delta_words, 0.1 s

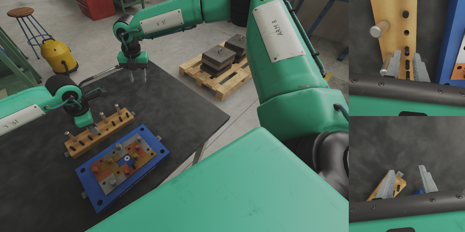R -161 424 530, -1 100 0, 100 1 1, 45. L -318 503 319, 0 100 0, 51 1 -86, 24. Base. Camera 572, 0 79 61, 100 0 0

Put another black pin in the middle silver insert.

R right 0 tipaway 0 L right 1 down 11 B500500500
